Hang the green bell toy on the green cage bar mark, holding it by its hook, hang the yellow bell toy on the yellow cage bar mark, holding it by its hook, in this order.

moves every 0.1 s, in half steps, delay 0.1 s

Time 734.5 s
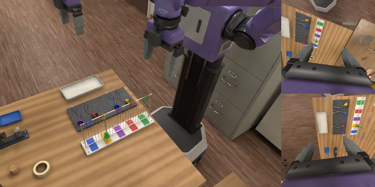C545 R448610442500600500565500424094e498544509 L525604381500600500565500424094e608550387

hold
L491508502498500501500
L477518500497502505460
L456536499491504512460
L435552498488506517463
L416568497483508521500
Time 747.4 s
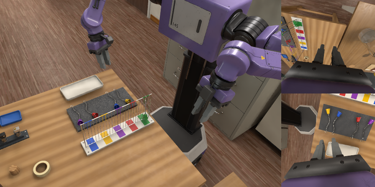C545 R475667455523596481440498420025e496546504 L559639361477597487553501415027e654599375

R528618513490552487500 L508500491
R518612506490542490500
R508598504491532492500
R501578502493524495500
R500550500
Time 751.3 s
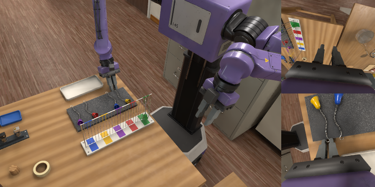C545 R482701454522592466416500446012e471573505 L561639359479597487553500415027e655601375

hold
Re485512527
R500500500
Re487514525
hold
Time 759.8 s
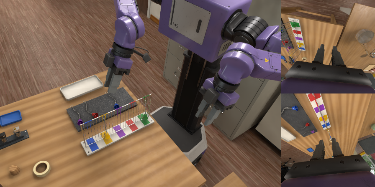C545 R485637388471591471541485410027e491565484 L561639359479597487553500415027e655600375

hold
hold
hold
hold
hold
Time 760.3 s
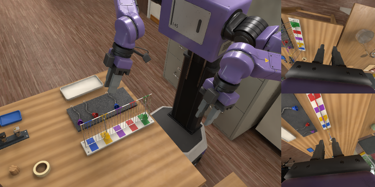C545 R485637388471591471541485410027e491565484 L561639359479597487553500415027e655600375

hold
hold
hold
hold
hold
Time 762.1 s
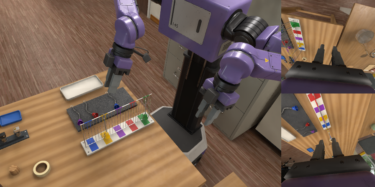C545 R485637388471591471541485410027e491565484 L561639359479597487553500415027e655600375

done
